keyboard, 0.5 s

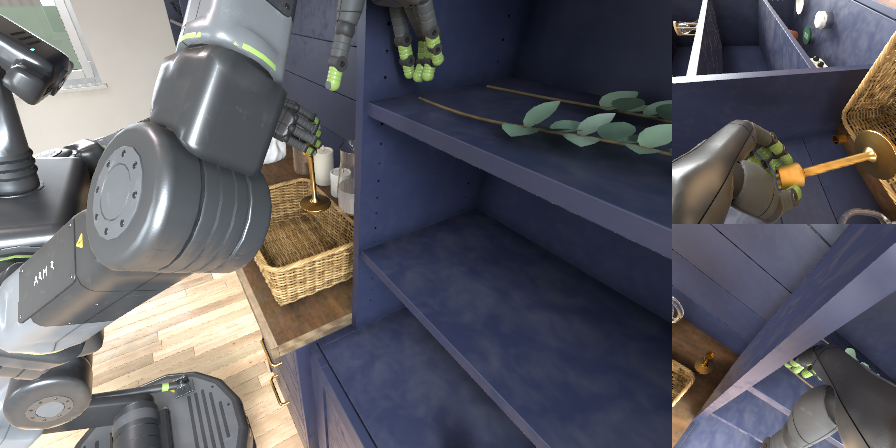R 48 82 439, 0 100 0, 88 0 48, 96, tips 15 -12 123, 21 106 124, 4 106 125, -13 107 122, -28 104 102. L -66 262 667, 60 64 49, -63 0 78, 25, tips 16 -27 124, 21 -67 125, 4 -67 126, -12 -61 122, -28 -63 109. Camera 584, -1 57 82, 100 2 0

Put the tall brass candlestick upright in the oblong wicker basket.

L> a62 f69 s34 x15 thumb -1 0 0
